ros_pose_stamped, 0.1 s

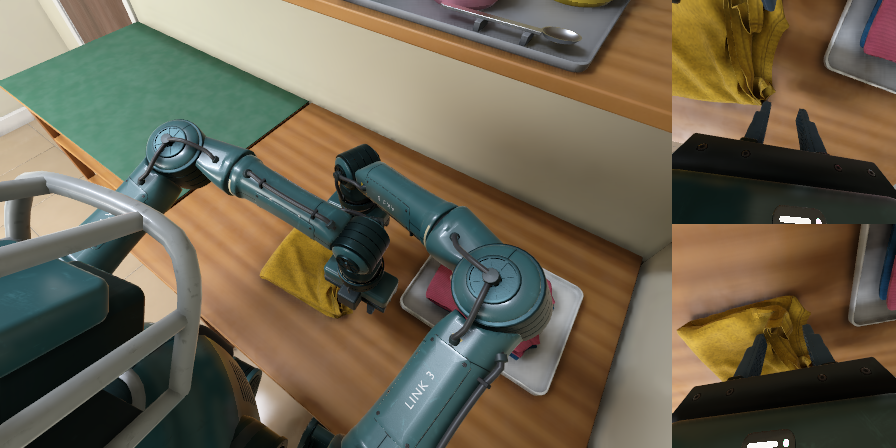R 474 -66 876, -4 -7 -100, -6 -100 7, 51. L 355 -130 891, 8 -1 -100, -6 -100 0, 36. Base. Camera 105 -229 1492, 51 30 -81, 49 -87 -1
right_pose: {position: {x: 0.4745, y: -0.0660, z: 0.8759}, orientation: {x: 0.999, y: -0.033, z: -0.016, w: 0.035}}
right_gripper: {position: 0.0511}
left_pose: {position: {x: 0.3552, y: -0.1305, z: 0.8914}, orientation: {x: 0.999, y: -0.028, z: 0.039, w: 0.002}}
left_gripper: {position: 0.0363}
base: {forward: 0.0000, left: 0.0000, turn_left: 0.000}

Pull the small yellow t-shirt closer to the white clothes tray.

right_pose: {position: {x: 0.4734, y: -0.0561, z: 0.8679}, orientation: {x: 0.999, y: -0.032, z: -0.016, w: 0.035}}
right_gripper: {position: 0.0527}
left_pose: {position: {x: 0.3552, y: -0.1305, z: 0.8913}, orientation: {x: 0.999, y: -0.028, z: 0.039, w: 0.002}}
